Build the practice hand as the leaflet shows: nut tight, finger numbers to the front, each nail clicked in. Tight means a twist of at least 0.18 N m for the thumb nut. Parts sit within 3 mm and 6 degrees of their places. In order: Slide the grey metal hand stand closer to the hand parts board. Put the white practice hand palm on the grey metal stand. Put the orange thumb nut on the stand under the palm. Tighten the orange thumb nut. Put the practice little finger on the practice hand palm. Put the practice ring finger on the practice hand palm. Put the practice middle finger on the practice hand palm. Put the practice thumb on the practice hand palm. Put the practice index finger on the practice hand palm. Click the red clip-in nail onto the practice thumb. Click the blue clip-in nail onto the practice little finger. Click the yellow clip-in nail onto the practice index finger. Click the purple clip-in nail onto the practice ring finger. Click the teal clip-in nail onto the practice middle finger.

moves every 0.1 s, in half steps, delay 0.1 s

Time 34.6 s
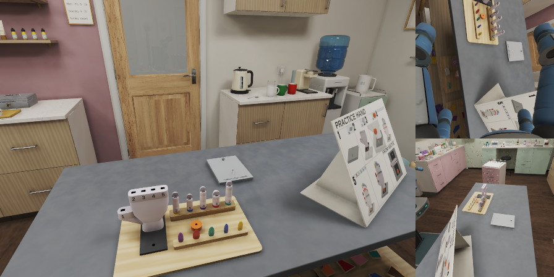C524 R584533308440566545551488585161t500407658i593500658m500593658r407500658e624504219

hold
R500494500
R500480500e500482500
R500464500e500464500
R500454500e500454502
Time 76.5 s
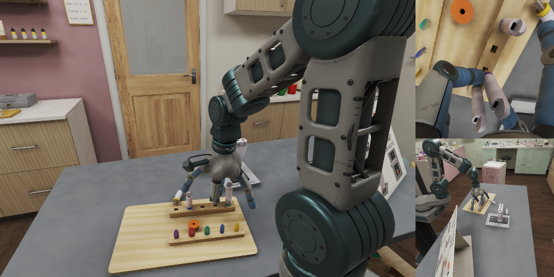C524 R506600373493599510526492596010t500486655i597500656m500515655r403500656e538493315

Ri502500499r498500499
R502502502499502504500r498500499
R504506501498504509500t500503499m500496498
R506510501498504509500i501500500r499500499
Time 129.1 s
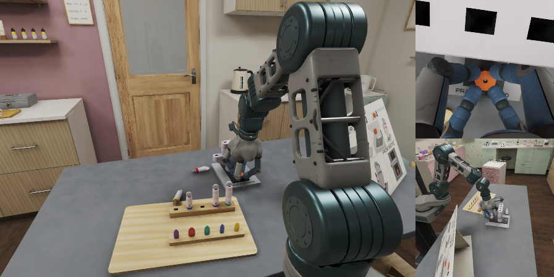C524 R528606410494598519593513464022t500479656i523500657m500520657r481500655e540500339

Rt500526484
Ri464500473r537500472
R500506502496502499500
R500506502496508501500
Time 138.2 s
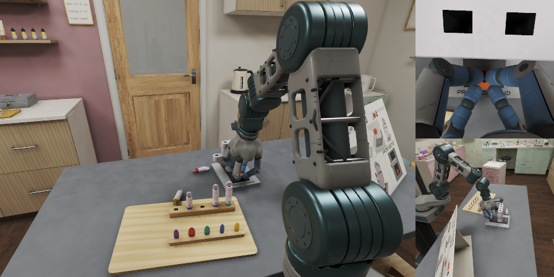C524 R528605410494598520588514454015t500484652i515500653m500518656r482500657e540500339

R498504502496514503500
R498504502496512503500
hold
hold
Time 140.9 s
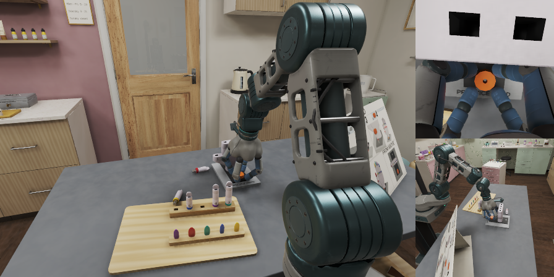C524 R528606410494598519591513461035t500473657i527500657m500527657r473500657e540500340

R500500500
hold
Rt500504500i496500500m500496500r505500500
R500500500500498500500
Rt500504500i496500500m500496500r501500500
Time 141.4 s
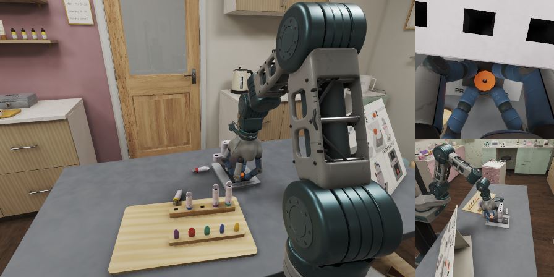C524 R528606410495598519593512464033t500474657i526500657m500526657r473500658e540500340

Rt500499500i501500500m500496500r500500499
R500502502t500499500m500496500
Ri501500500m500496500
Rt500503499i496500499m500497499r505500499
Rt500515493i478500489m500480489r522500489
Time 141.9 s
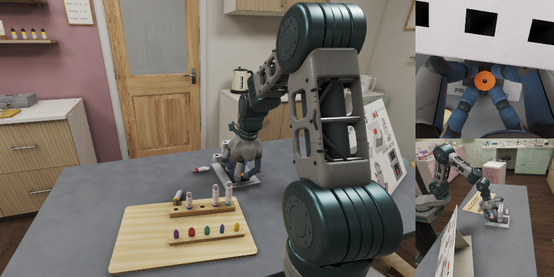C524 R528606410495598519593512465027t500475658i526500657m500521658r474500657e540500340

Rt500525486i464500477m500465476r536500477
Rt500522488i468500480m500467478r529500482
R500498500500502500500t500523487i466500478m500465475r531500480
R500500500498508502500t500525485i463500474m500461471r534500476
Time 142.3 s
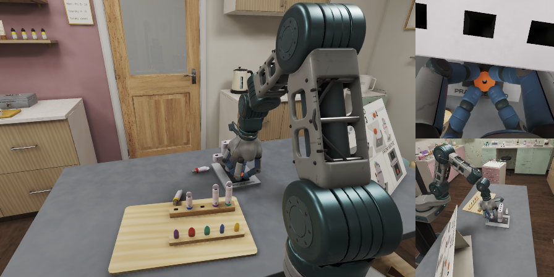C524 R528606410495598519593512464022t500478656i521500656m500519657r480500655e540500340

R500500500499514504500t500527484i461500472m500459469r537500474
R500500500499518504500m500459468
R500500500498518502500t500524487i465500476m500463473r533500478
R500500500498518502500t500526485i462500473m500460469r536500474
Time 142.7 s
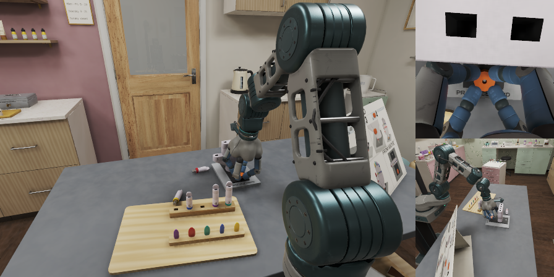C524 R528606410494598519589514456021t500479655i521500656m500519656r481500655e540500340

R500500500499518504500i461500472m500459468r536500473
R500500500499516504500
R500500500498512502500i462501472r537501473
hold
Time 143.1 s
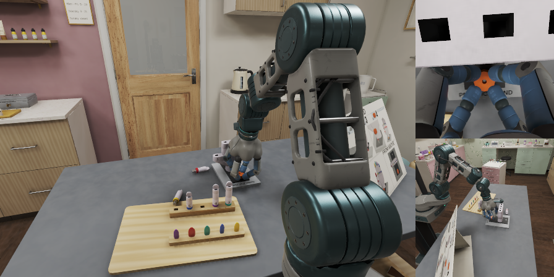C524 R528606410494598519583515446020t500480655i520500655m500519656r480500655e540500339

Ri470500477m500461470r538500472
hold
hold
R500500500500500500500
hold
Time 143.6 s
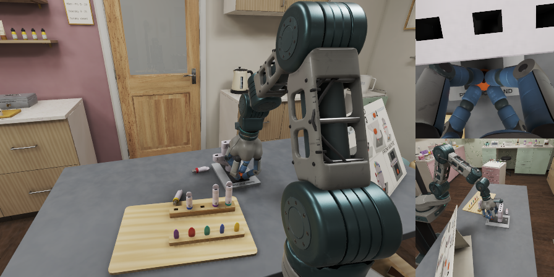C524 R528605410495598520581516444014t500485653i514500652m500518656r480500656e539500339

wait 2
Rt500519488i470500477m500462470r537500472
Rt500513493i478500486m500471480r529500481
Rt500499500i497500498m500491494r510500495
Rt500490504i511500504m500507500r495500501
Rt500488505i514500505m500509501r493500502
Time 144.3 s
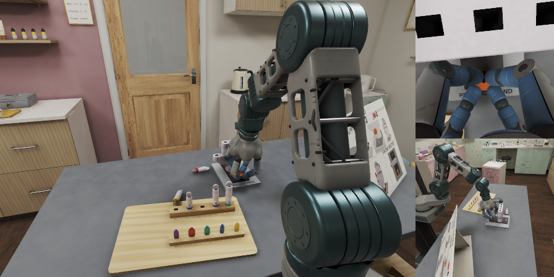C524 R528605410495598521582516444015t500484653i514500652m500518656r480500656e539499338

Rt500487505i516500506m500510502r493500502
R500504502498498500500t500492503i512500504m500506501r496500501
R498502500498486498500t500499500i503500501m500502500
R498502498499474494500i499500500
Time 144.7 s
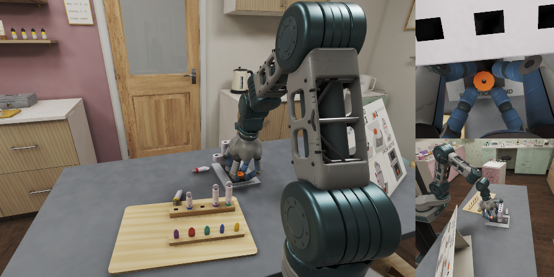C524 R528605410494598520582516445038t500471658i529500658m500528657r473500658e540500339

R498502500501470494500t500502499i497500499m500499500
R500502500501472494500r501500500
R502500500499482496500t500501500
hold
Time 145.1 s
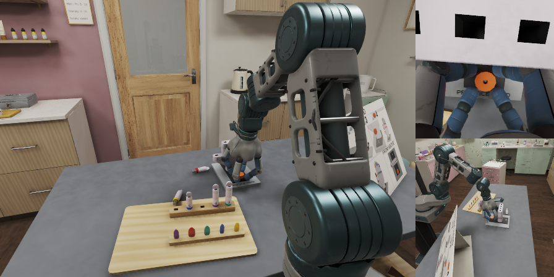C524 R527606410495598519591513462036t500472657i528500657m500527657r473500657e540500340

hold
Rt500505500i496500500m500496500r505500500
hold
Rt500505500i496500500m500496500r505500500
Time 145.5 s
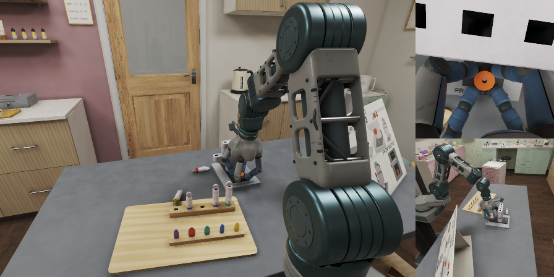C524 R528606410494598519593512464031t500475658i525500657m500525657r476500658e540500340

Rt500499500i501500500m500496500r505500500
Ri501500500m500496501r501500500
Rm500496500
R500502500t500508497i490500496m500492496r511500495
Rt500520491i473500486m500475485r528500485
Rt500529483i460500473m500462472r541500471
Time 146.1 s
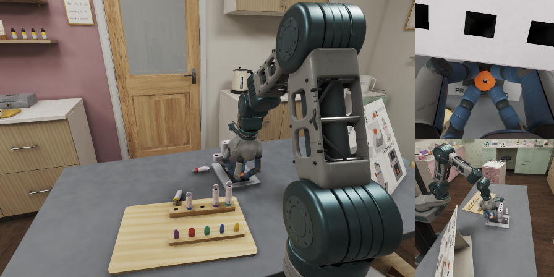C524 R528606410495598518593512464025t500477657i523500657m500520657r480500657e540500340

hold
Rt500529482i458500470m500460469r542500468
R502502500500506502500t500528483
R502502500498514502500i459500470
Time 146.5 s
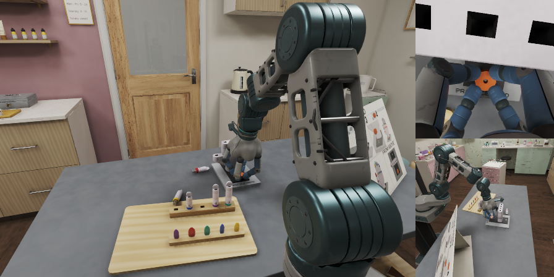C524 R527606410495598519592512464022t500479656i522500656m500520657r481500657e540500340

R502502500498518502500
R500502500498518502500
R502502500499518504500
R502502500497518505500
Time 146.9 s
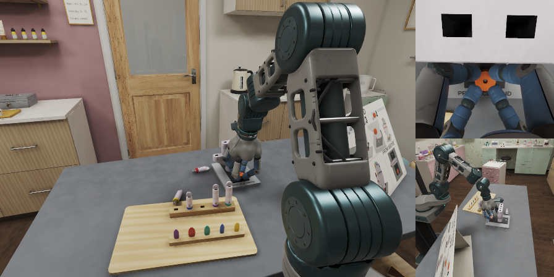C524 R527606410495598520587514453021t500480656i521500656m500519657r481500657e539500339

R500504500496516503500
R500504500496512501500t500521487i467500475r541500467
hold
hold
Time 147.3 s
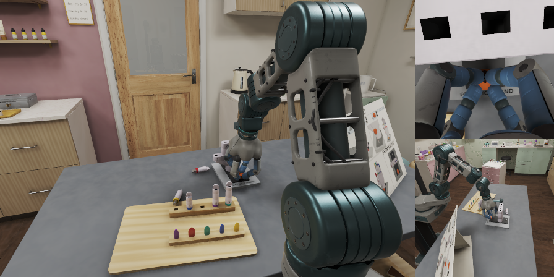C524 R527605410495598520582516445014t500485653i515500653m500519656r482500657e539500339

R500500500500500500500
hold
hold
hold
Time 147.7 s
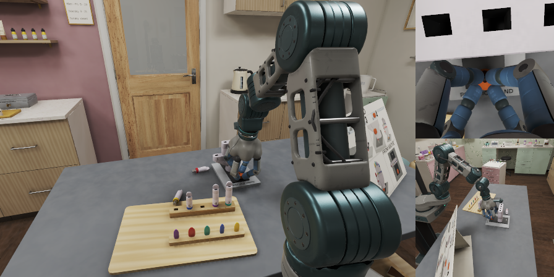C524 R527605410495598521582516445015t500485653i515500653m500518656r482500657e539499338

Rt500518489i471500480m500466476r536500474
Rt500508496i487500493m500484492r517500491
Rt500499500i501500500m500501500r499500500
Rt500497500i503500500m500503500r497500500
Rt500495500i505500500m500504499r496500499
Rr497500499
Ri504500501m500502500
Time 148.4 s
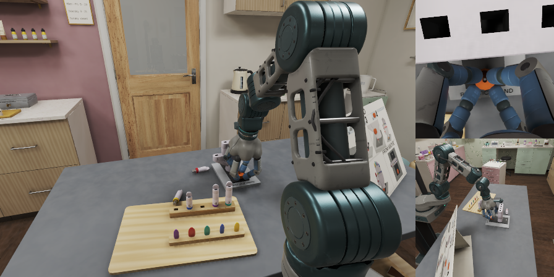C524 R527605410495598520582516445022t500482653i517500653m500522656r478500657e539500338

Ri503500501
Ri503500501
R500496500498496500500
R502486500498490498500
R502464502500490498500t500500501i501500501m500502500r498500500
